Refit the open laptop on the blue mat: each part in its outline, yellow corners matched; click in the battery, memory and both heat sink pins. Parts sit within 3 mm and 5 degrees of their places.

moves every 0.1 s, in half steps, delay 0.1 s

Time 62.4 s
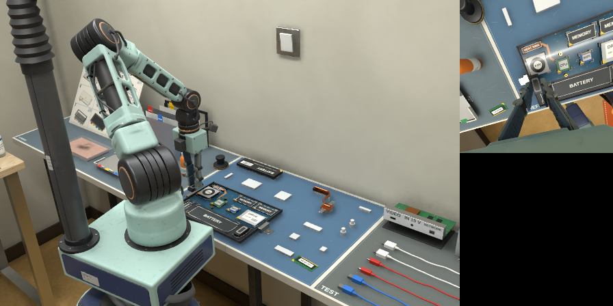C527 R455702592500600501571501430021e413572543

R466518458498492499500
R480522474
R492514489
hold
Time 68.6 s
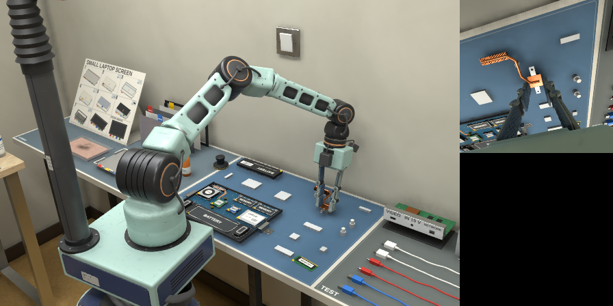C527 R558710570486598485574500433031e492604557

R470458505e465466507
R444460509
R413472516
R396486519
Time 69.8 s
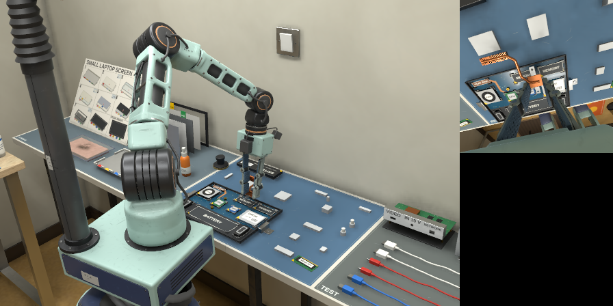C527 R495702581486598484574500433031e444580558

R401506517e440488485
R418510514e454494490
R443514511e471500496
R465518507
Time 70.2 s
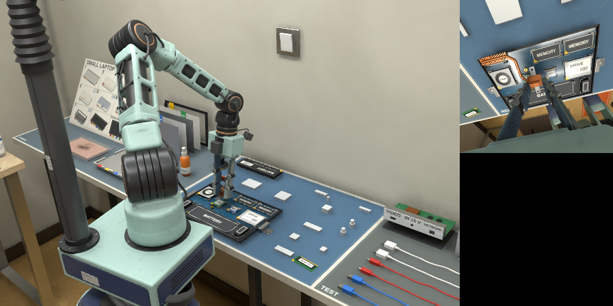C527 R478704583486598484574499433031e434578556

R486512502
R496504500
hold
hold
R501512503500498500500
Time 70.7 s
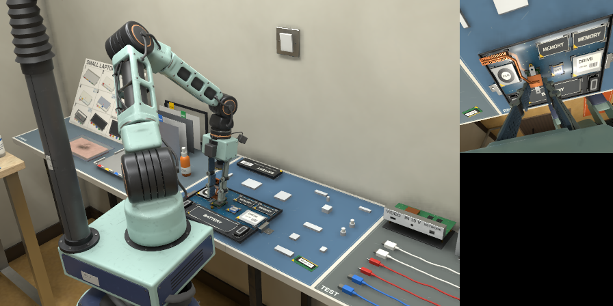C527 R475706584486598484574500433031e432579556

R500522504
R501522503500498500500
R500516500
R500512500
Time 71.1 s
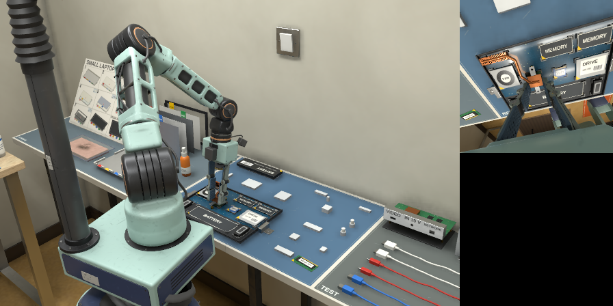C527 R475710584486598484575500434031e433582558

R500510500
hold
hold
R500506500497500501510
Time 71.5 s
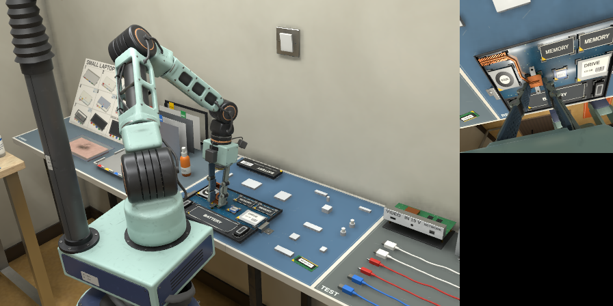C527 R475710584486598484575500434031e433582558

R500508500498500499508
hold
hold
R500502500
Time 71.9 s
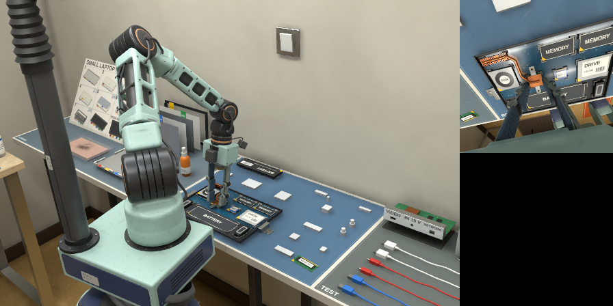C527 R475711584486598484575500434039e433582558

R500490500
R503474504500502500525
R512464520500514500500
R526466541501528498500e504504505
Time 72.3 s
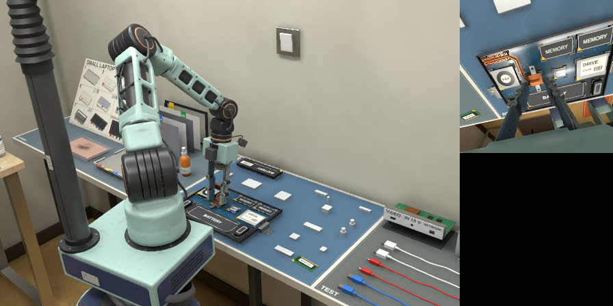C527 R476707585486598484574500432042e434580557

R542476562505548496500e512522515
R550488577505564494500
R555494585505574491500
R557498586504580488500
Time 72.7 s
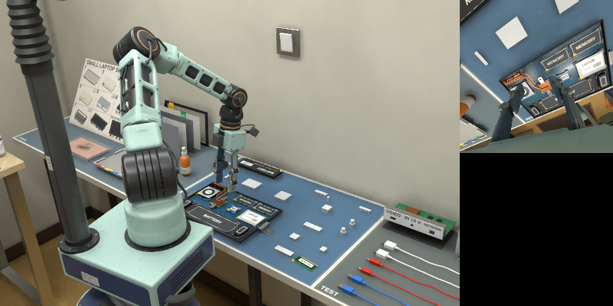C527 R485702600485599493541499409065e437587562

R555500582504584488500e510550528
R555502582504584488500e510556528
R555502585502584487500e519562528
R557502586499580488500e534568526
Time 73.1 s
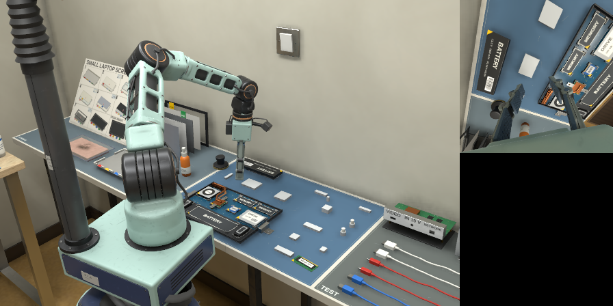C527 R498702618492600501479499402065e441599568

R553502581498566490500e547566522
R548506569499552493500e556564518
R534510551500536496500
R521512533501522498500
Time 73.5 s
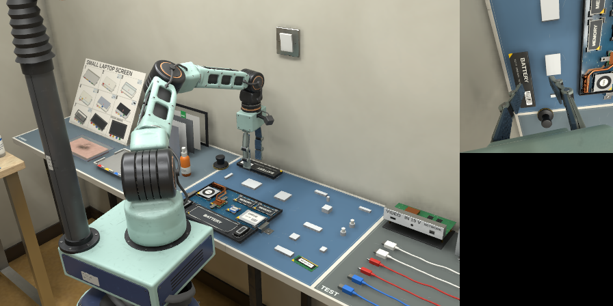C527 R508703634499600499437499422065e453614572

R511506517
R504502505503502499500
hold
hold
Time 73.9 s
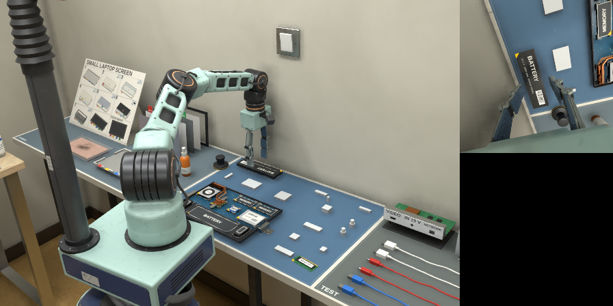C527 R510704637500600500432500426065e455616572

R504508506500500500497
R506516510
R505520507
R503518504502500501500
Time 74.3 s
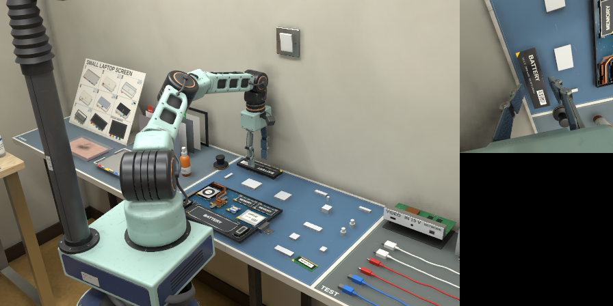C527 R511707639500600500432500427062e457618572

R502518501
R502520501
R500516500
hold
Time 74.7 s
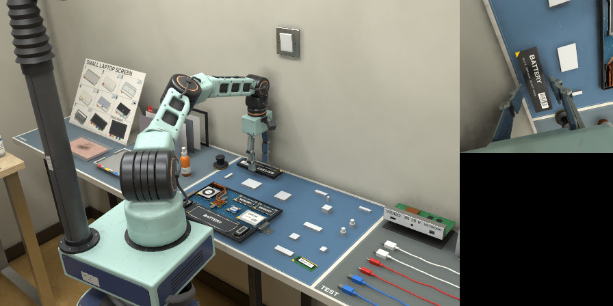C527 R512711639499600501432500427062e458620572

hold
hold
R500500500500500500483
hold
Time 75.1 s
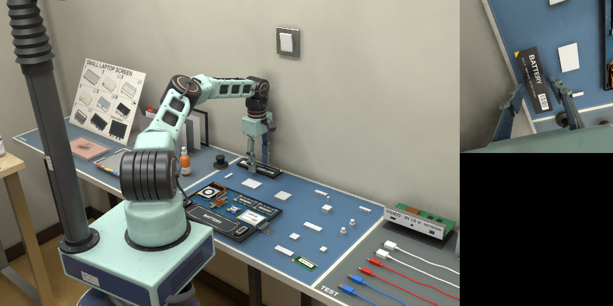C527 R512711639499600501432500426062e458620572

hold
hold
hold
hold
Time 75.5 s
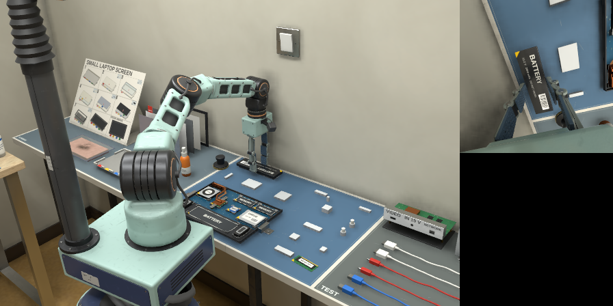C527 R512711639499600501432500426050e458620572

R500502500500500500492
hold
hold
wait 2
R497486496
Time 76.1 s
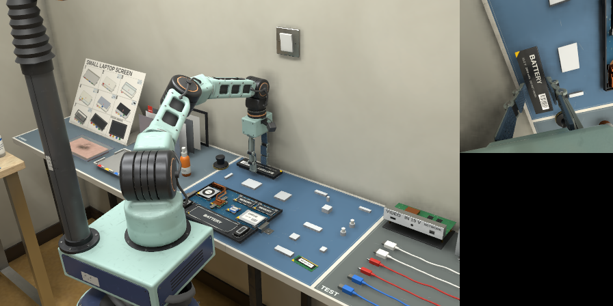C527 R512711639499600501432500426049e458620572

R493472492500496500500
R488460480500482500500
R482458468498464499500e457456496
R475468449498444499500
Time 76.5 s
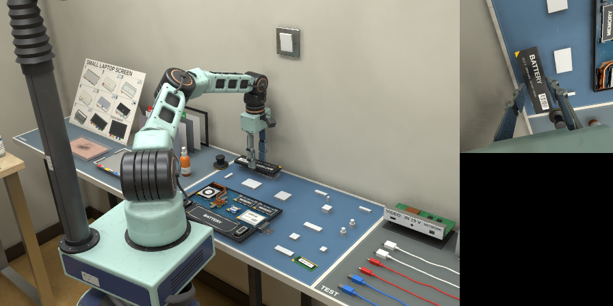C527 R509704635499600501443500418049e452612572

R466480435498428499500
R461490428498418499500
R462496429498414499500
R463500432496414498500e464444475
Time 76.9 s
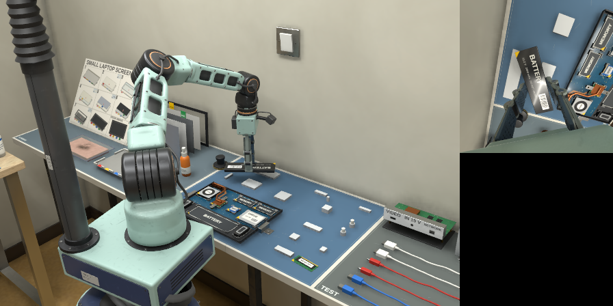C527 R501702620500600501499501400049e440597567

R466498435496412498500e471448474
R467498438497412501500e482448470
R468498439497410501500e491446469
R468498441498412499500e495444466
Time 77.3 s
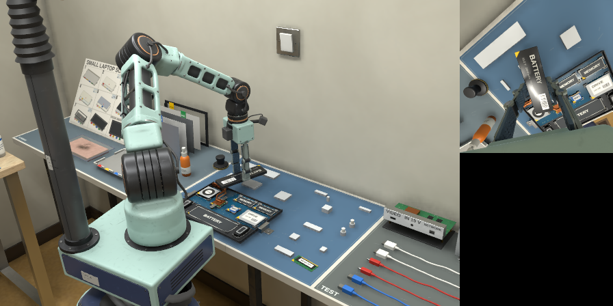C527 R494702606500600500561500421049e435585560

R468498441498412499500e499444463
R468500439498412499500e505450464
R467500438498410499500e509448460
R467498438497414501500e512450459
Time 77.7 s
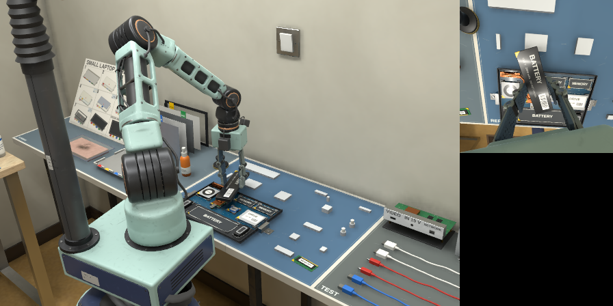C527 R487702594500600500595500469049e435575554

R465498437497414501500e516452456
R463500432498412499500e518450453
R461500426500414500500e520452452
R460504425499420502500e521460455
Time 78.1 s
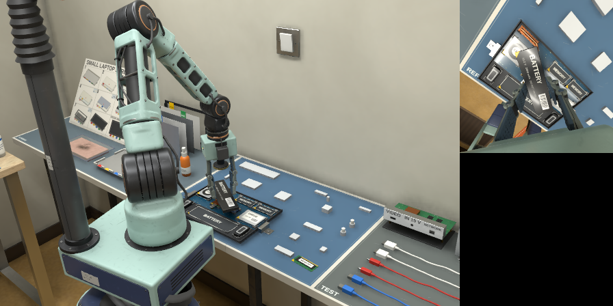C527 R479702579501600500594499534049e438564544

R461510431497432501500e519470463
R472516450498454499500
R484520469498472499500
R494514486497486501500
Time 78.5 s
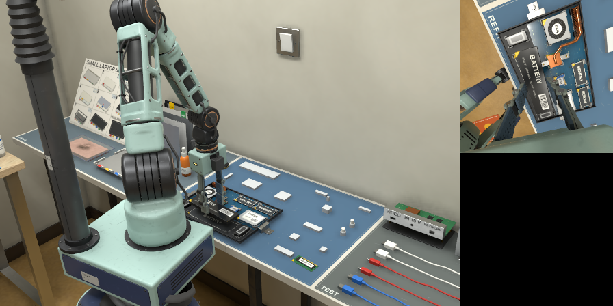C527 R472705566501600500569499573049e443557536

R497504496
hold
hold
R500512500
R498524499
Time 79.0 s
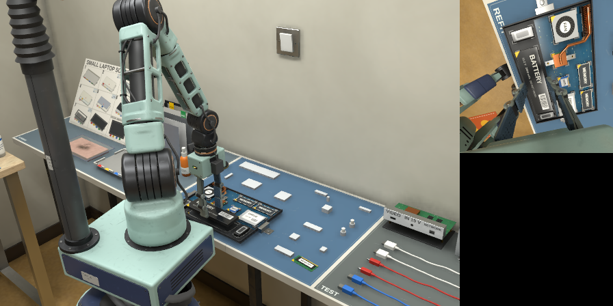C527 R472706565500600499567500574049e444558536

R499522502
R499516502
R500516500
R500518500
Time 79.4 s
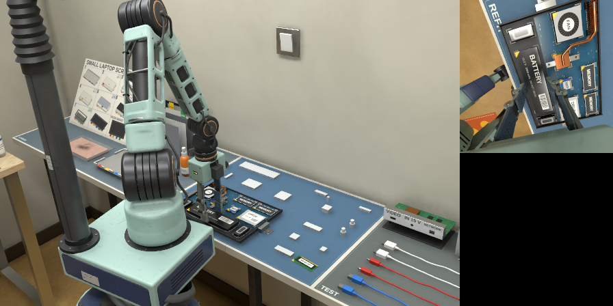C527 R471710565500600499567501574049e446560540

R500524500
R500532500
R500534500
hold
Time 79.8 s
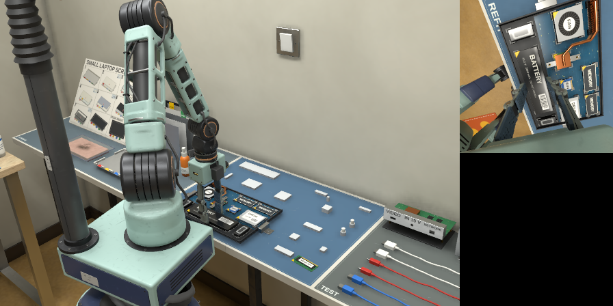C527 R471711565500600500567500574050e447561541

hold
R500528500
R500518500
R500508500
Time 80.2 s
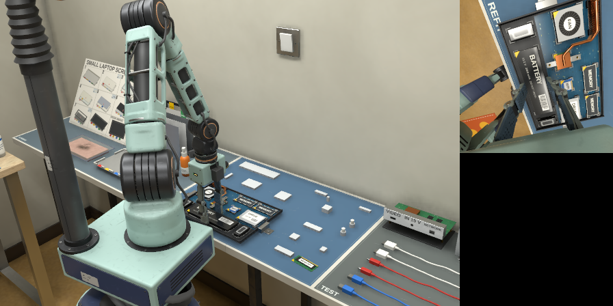C527 R471711565500600500567500574049e447561541

R500506500
hold
hold
R500500500
R500496500
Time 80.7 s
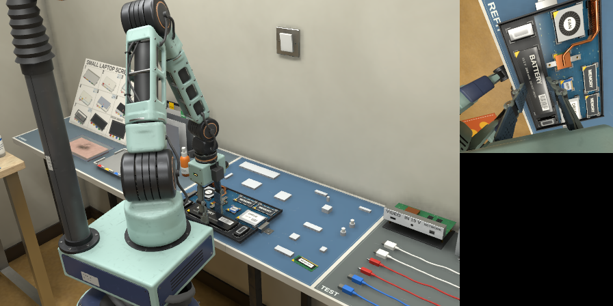C527 R471711565500600500567500574049e447561540

hold
hold
R500496500498500499510
R500496500498500499508
hold
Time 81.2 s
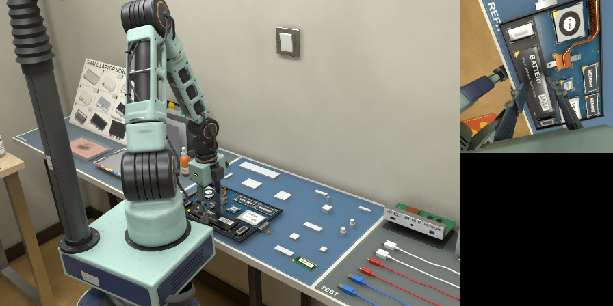C527 R472711565500600500567500574053e447560540

hold
R500494500
R500478500
R494458504500500500487e473478470
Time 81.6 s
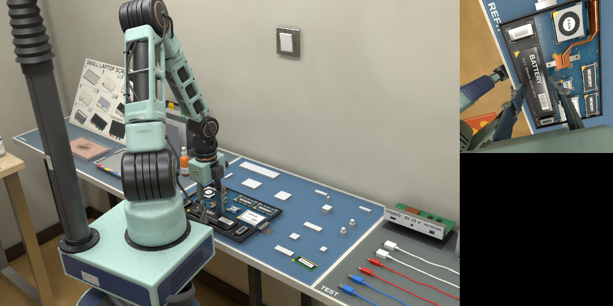C527 R472710565500600499567500574058e446560540

R483440511500498500500e459472457
R462438530500496500500e455476457
R437450553500494500500e449488472
R418470568500494500500e445504494
